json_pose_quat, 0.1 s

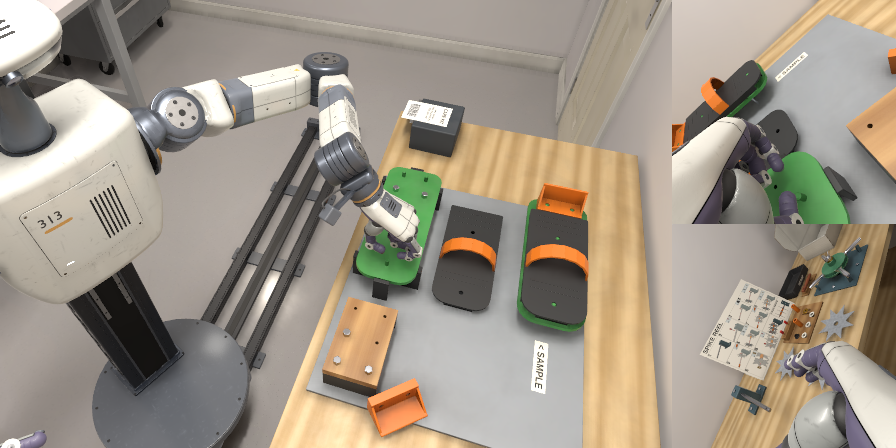R 484 -255 328, 64 74 -20, 69 -67 -29, 96, tips 15 -12 123, 21 106 124, 4 106 125, -13 107 122, -28 104 102. L 477 362 106, 0 0 -100, -94 -34 0, 11, tips 17 -28 106, 17 -66 108, 6 -43 74, -10 -41 65, -21 -39 59. Base. Camera 788 -139 880, -43 48 -76, 75 66 -1
{"right": {"position": [0.484, -0.255, 0.328], "rotation": [0.348, -0.745, -0.214, -0.528], "gripper": 0.096, "thumb": [0.015, -0.012, 0.123], "index": [0.021, 0.106, 0.124], "middle": [0.004, 0.106, 0.125], "ring": [-0.013, 0.107, 0.122], "little": [-0.028, 0.104, 0.102]}, "left": {"position": [0.477, 0.362, 0.106], "rotation": [0.001, -0.817, 0.576, -0.002], "gripper": 0.011, "thumb": [0.017, -0.028, 0.106], "index": [0.017, -0.066, 0.108], "middle": [0.006, -0.043, 0.074], "ring": [-0.010, -0.041, 0.065], "little": [-0.021, -0.039, 0.059]}, "base": [0.000, 0.000, 0.000]}

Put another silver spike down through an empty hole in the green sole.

{"left": {"position": [0.488, 0.304, 0.105], "rotation": [0.001, -0.807, 0.590, -0.002], "gripper": 0.012}}
